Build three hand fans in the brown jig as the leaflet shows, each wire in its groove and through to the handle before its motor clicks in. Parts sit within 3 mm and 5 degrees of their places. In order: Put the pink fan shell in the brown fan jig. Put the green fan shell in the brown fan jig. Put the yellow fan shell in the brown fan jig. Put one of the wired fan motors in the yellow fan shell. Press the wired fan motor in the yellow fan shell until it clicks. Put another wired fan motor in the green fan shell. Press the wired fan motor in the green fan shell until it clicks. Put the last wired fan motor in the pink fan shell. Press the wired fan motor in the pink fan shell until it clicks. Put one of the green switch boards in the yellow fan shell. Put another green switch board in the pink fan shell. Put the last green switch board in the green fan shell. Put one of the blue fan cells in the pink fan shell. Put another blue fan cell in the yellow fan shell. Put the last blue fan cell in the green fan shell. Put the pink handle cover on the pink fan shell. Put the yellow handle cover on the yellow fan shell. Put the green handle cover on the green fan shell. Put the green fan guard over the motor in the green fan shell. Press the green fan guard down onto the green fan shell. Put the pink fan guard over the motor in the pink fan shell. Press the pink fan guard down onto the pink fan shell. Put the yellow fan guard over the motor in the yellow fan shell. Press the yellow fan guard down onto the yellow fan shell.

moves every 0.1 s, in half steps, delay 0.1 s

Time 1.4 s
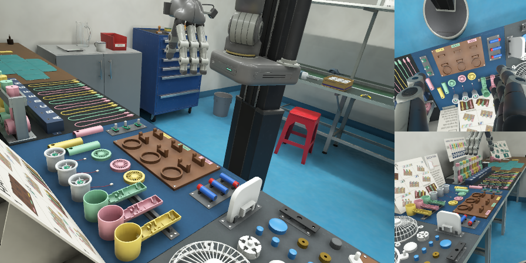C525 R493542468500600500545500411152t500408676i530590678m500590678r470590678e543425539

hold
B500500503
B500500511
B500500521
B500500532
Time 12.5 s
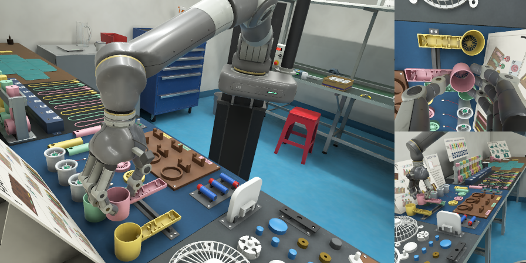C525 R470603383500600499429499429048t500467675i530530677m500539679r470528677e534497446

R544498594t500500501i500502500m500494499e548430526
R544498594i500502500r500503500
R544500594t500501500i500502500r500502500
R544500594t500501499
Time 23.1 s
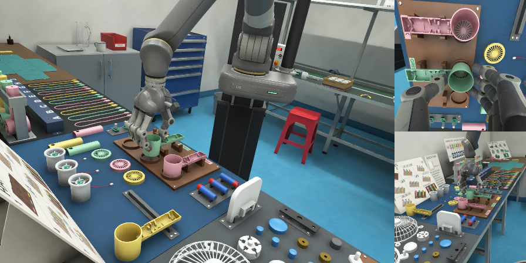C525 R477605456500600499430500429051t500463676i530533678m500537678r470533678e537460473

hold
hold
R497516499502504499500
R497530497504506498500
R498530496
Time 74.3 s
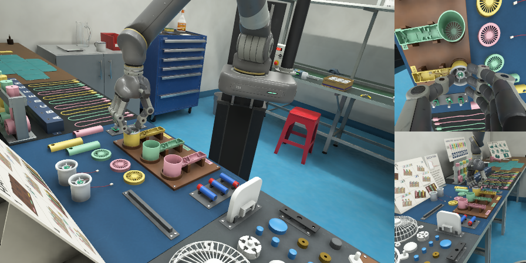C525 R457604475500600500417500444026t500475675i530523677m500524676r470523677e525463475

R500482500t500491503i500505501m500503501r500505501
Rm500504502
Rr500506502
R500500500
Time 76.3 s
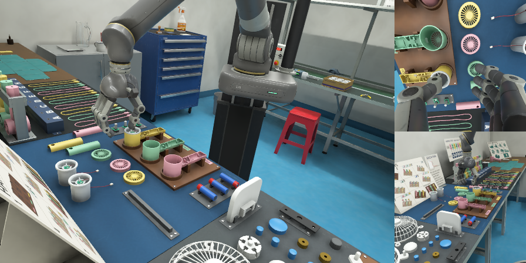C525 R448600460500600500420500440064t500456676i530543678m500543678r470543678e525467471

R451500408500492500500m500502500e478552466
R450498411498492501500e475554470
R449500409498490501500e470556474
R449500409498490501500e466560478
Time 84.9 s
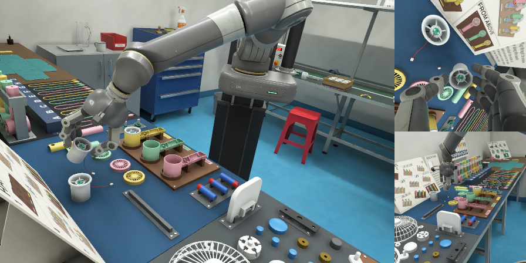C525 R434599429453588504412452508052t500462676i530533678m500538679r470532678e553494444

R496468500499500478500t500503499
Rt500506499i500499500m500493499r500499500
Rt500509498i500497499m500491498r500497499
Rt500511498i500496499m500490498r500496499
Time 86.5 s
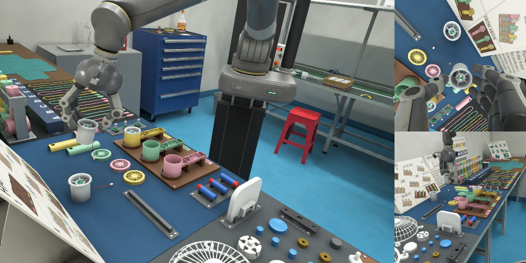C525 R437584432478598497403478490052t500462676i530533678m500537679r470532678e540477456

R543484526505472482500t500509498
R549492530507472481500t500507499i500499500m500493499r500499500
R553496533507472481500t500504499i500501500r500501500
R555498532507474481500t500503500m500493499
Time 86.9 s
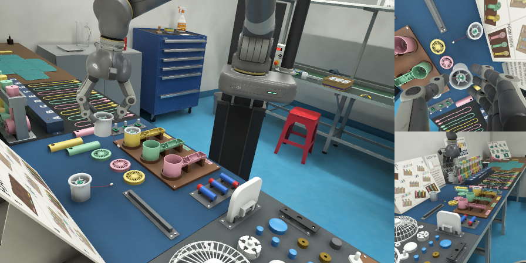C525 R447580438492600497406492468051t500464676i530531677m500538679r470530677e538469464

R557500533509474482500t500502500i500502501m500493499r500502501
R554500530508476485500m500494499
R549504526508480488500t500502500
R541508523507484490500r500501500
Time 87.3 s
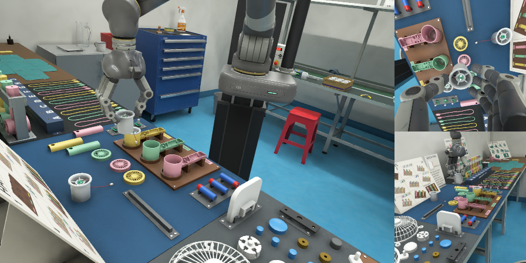C525 R459579445504600502414505450052t500462676i530533678m500538679r470532678e539463469

R534508517506488493500e511496499
R526506514504492494500t500502499i500501500
R520506510503494497500m500495499
R510504507
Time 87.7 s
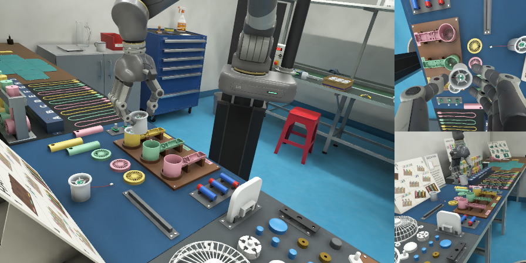C525 R467581449509599506420511441052t500462676i530533678m500538679r470533678e541461470

R503500501502500499500t500504500i500499500m500494499
Rt500507499i500498500m500492499r500498500
R500500500t500509498i500496499m500491498r500497499
Rt500508498i500498499m500492498
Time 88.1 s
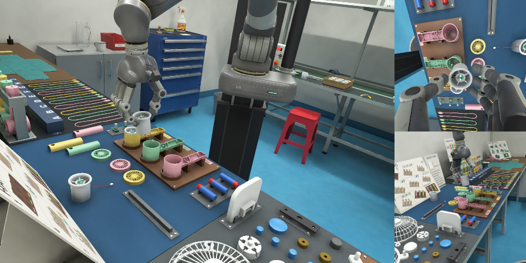C525 R469581450510599508420512441052t500462676i530533678m500537679r470533678e542461470

Rt500505499m500493499r500499500
Rt500503499i500501500m500493499r500501500
Rt500502500m500494499
Ri500502501
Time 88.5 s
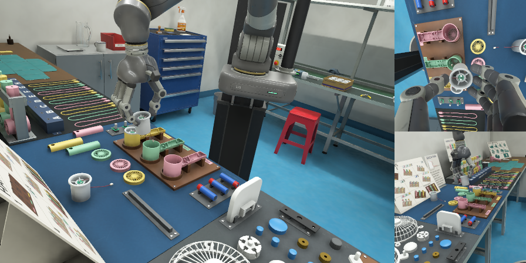C525 R469581450510599508420512441052t500463676i530531677m500538679r470531678e542461470

R500510500r500501500
R499524503i500501500m500493499
R499532503498500501500m500494499
R500532504
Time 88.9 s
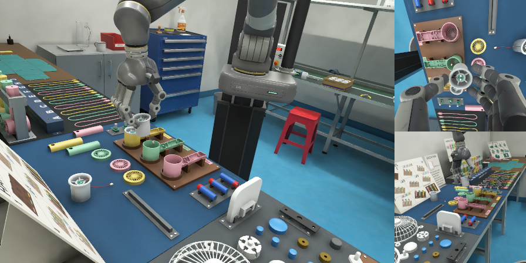C525 R469584450510599508420512441052t500462676i530533678m500538679r470532677e541462469

R503526507498500501500t500504499m500493499
R507520510t500505499
R510512513
R513504514i500499500r500499500
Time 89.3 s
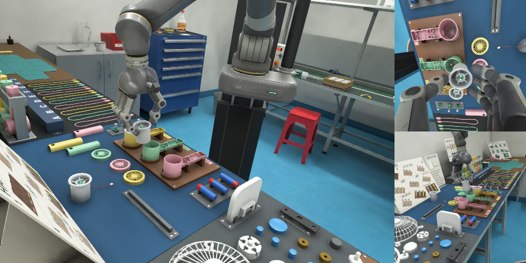C525 R469590451509599507420512441052t500462676i530532678m500537679r470532678e540463468

R515500513
R512500512
R508500507
Rt500504499i500501500m500494499r500501500
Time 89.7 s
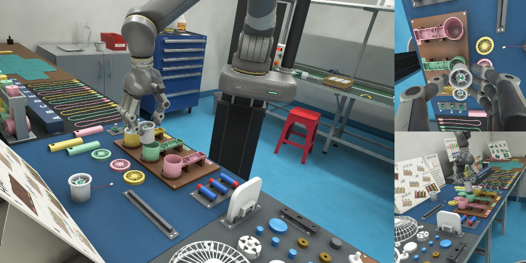C525 R472591454509599506420511440052t500462676i530532678m500537679r470531677e541462470

R501502502
R501506502t500503499
R502506504494500507500
R503504503488500517500t500505499i500499500m500493499
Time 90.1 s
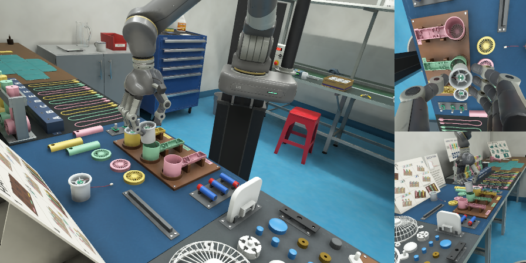C525 R472592455509599507420511441052t500462676i530532678m500537679r470532677e541462470

R507502506487500519500t500507499m500492499r500498500
R508504507486500517500t500509498i500498499m500491498
R507504506489500514500t500508499
R505502506494500507500t500506499i500499500m500493499
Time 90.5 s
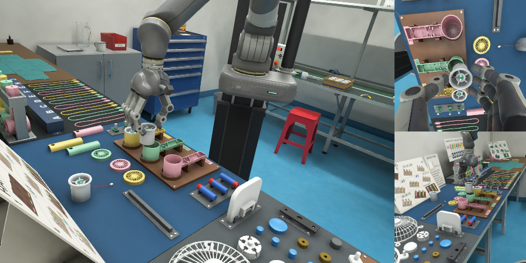C525 R473593456497600497420495440051t500463676i530532678m500537679r470531677e545456475

R507502506497500503500t500504499i500501500r500501500
R506502504497500503500t500502500i500502501m500493499
R504500505m500494499r500502501
Rt500502500
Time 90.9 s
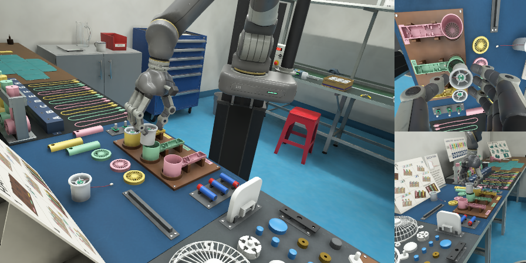C525 R475593457492599493420490441052t500463676i530531677m500538679r470531677e547454478

Ri500501500
Rt500502499r500501500
R500500500i500501500
Rm500495499
Rm500494499
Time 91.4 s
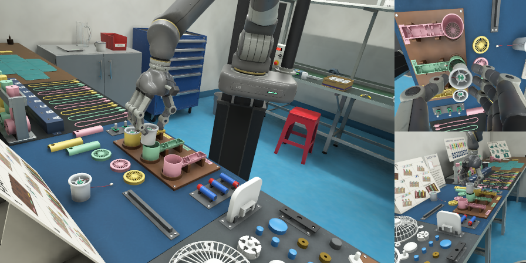C525 R475593457492599493420490441052t500462676i530533678m500537679r470533678e547453479

Rt500507499i500498500m500492499r500498500
Rt500510498i500497499m500491498r500496499
R502500499500496500500
R503500497499492498500t500507498m500492498r500498499
R504500498501490497500t500504499i500501500m500493498r500501500
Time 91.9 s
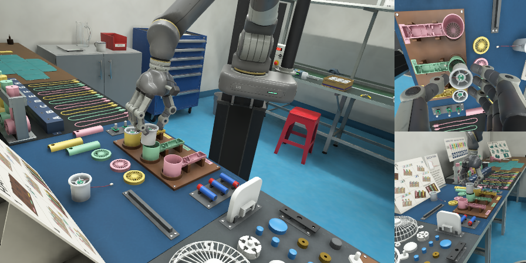C525 R475593457492599493422490439051t500464676i530531677m500538679r470530677e547453479

R504500500501490497500t500503500m500493499
R506502499499488498500t500502500i500502501r500502501
R508502498500486500500e500500500
R505502497500478500500
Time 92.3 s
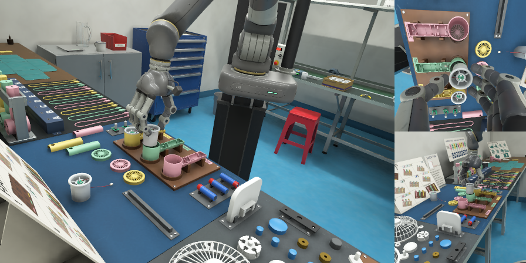C525 R476594457495600493427491432052t500463676i530532677m500538679r470531678e545453480

R502502499500468500500m500494499r500501500
R498502501500464500500
R498502501502464499500t500502500
R500502500504466498500
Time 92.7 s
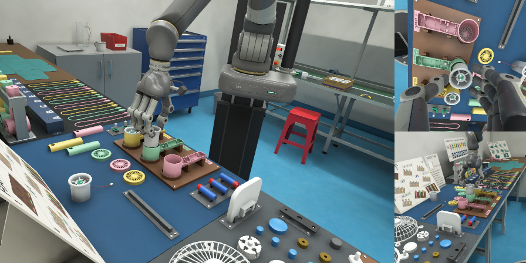C525 R477594456496600492446491416052t500462676i530533678m500538679r470532678e543452481

R500502500505470497500
R499504498505492496500t500503499
R497504497505518496500
R499502498505510497500
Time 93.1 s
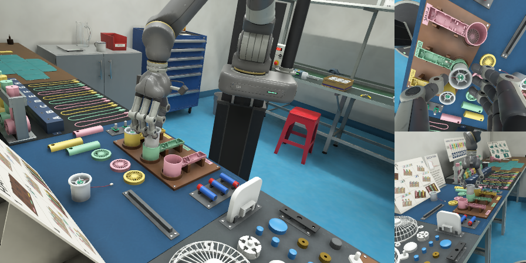C525 R477595456500600495457495410052t500462676i530533678m500537679r470532678e540453481

R499502498504486498500t500504499m500494499
R499504498502478499500t500506499i500499500m500493499r500499500
R500504500500482500500
R500502500500494500500m500492499
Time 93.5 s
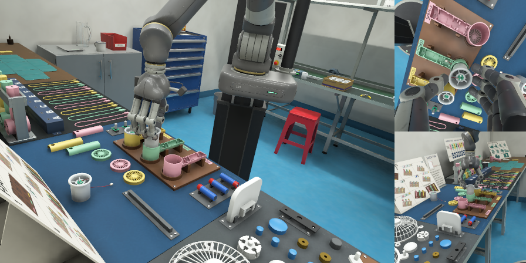C525 R476596456501600498462498407052t500462676i530532678m500537679r470532678e540454479

R500502500500504500500t500505499m500493499
R500504500500520500500t500504500m500494499
R500504500500536500500t500503500i500501500r500501500
R500502500500526500500
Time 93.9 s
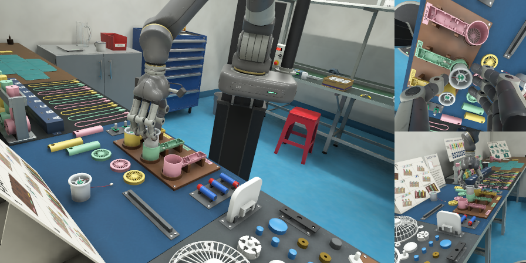C525 R476597456501600498455498411052t500462676i530532678m500537679r470531678e540455479

R500502500500506500500t500502499m500495499
R501504502500510500500i500501500r500501500e508506490
R501504502500526500500
R502502499500524500500t500503499m500494499
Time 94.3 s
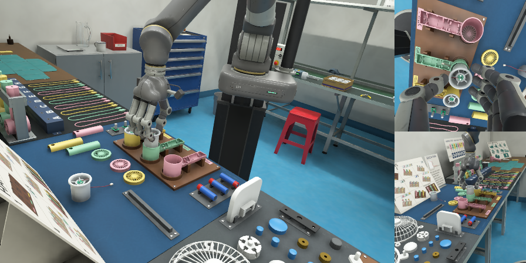C525 R476597456500600497443498418052t500462676i530533678m500537679r470532678e541456476

R502500499500510500500t500506499i500499500m500493499r500499500
Rt500509498i500497499m500491498r500497499
Rt500510498
Rt500508498m500492498
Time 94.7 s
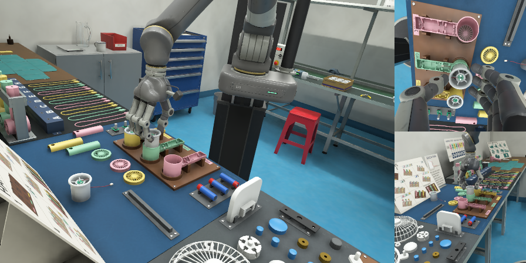C525 R477598456500600498437498422051t500463676i530532677m500537679r470531678e542457475

Rt500506499i500500501m500492499
Rt500504500i500501501m500493499r500501501
Rt500503500
Rt500502500i500501500m500493499r500502501
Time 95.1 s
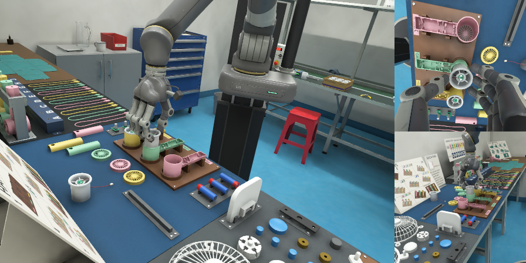C525 R477598456500600497437498422052t500463676i530531678m500538679r470531678e542457475

Ri500502500m500494499
R500498500500504500500t500502500
R500500500500538500500r500501500
R500504500500582500500
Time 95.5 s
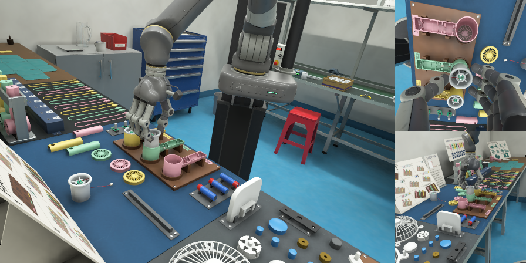C525 R476597456500600497433498426052t500462676i530533678m500538679r470532678e542457475

R502506499500582500500t500502499m500495499r500501500
R502504499500558500500
R500502500501516502500
R498504501501476502500t500503499m500494499
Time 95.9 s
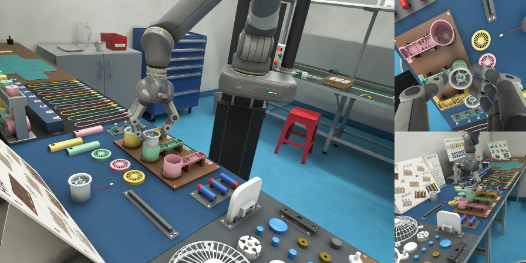C525 R477598456499600498405498468052t500462676i530533678m500537679r470533678e547460469

R500504500500458500500t500507499i500498500m500492499r500498500e485494509
R498504501500456500500t500509498i500497499m500491498r500497499
R500502500500486500500
R500502500500524500500t500506499i500499500m500493499
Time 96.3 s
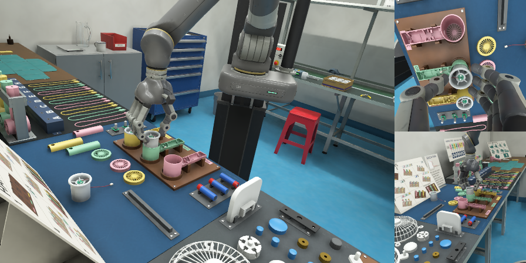C525 R476599456499600498417498444051t500463676i530531678m500537679r470531678e545459471

R500504500500542500500t500504499i500501500m500493499r500501500
R502506499500542500500t500503500m500494499
R500504500500512500500t500502500i500502500r500502500
R500504500500476500500
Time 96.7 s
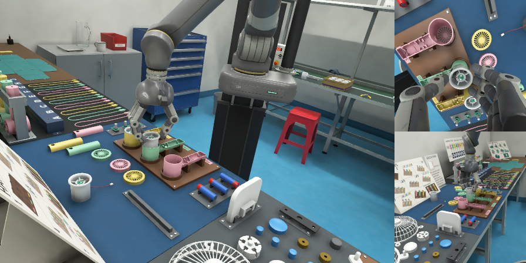C525 R477600456499600498405498468052t500463676i530532677m500538679r470531677e547462468

R498502501500460500500
R500502500500456500500t500505499i500499500m500492499
R500502500500468500500t500506499r500499500
R500500500500486500500t500507499i500498500
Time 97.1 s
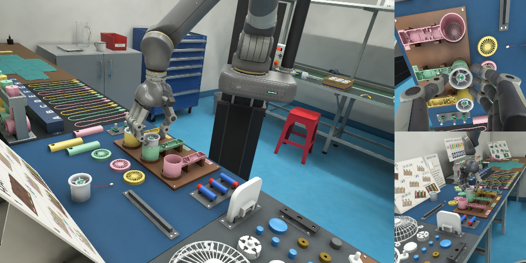C525 R477601456499600498419498442052t500462676i530532677m500537679r470532677e544460471

hold
R500500500500498500500t500505499i500500501m500493499
Rt500503499i500501500m500494498
Rr500501500
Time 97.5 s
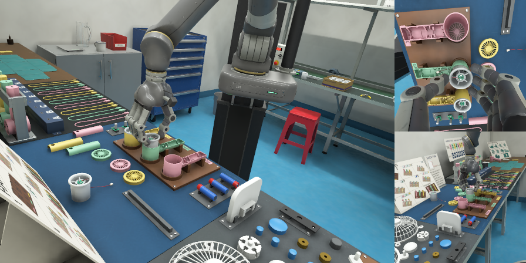C525 R476601456499600498421498439051t500463676i530531678m500538679r470531677e543460471

Rt500502500i500501500m500494499
hold
Rt500504499m500493499
Rt500505499
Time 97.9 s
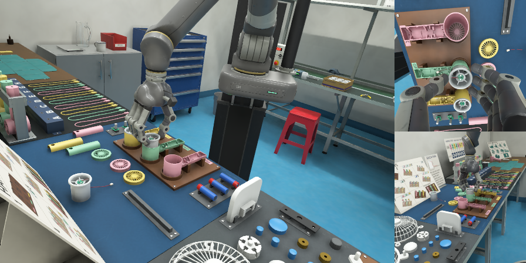C525 R476601456499600498421498439052t500462676i530532678m500537679r470532677e543460471

R500500500500502500500
R500502500500524500500m500494499e512510488
R502504499500550500500
R502504499500556500500t500504499
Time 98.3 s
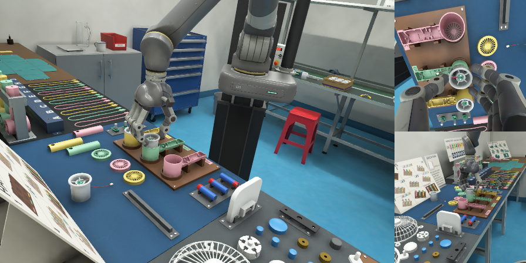C525 R476602456499600498414498450052t500462676i530532678m500537679r470532677e544460470

R501504502500548500500
R500504500498514501500
R500504500498476501500
R501504502499458503500
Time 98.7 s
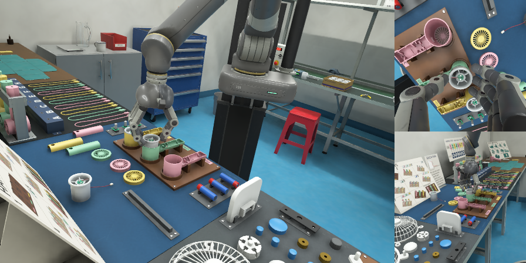C525 R477603456498600498405498469052t500462676i530532678m500537679r470532677e547463467

R498504501499456503500t500505499m500493499e487488515
R500502500499462503500i500499500r500499500
R500500500500472500500
R501498502500486500500
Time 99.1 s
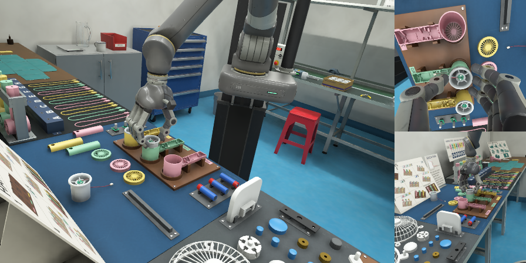C525 R477603456497600497419496442052t500462676i530532678m500537679r470532677e543461470

R500500500
Rt500504499i500501500m500494499r500501500
R500500500t500503499
hold
hold
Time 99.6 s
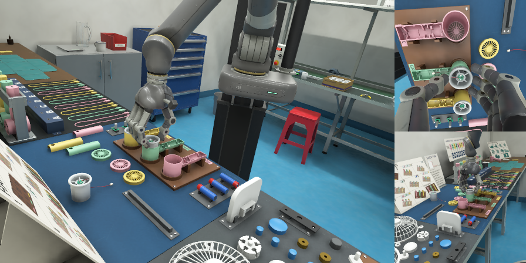C525 R476603456498600497421496439052t500462676i530532678m500537679r470532677e542460471

R500500500498508501500t500506499i500499500m500492499r500499500
R500502500498510501500t500508499i500498500r500498500
R503502501499492503500t500509498m500491498
R500502500499470503500t500508499
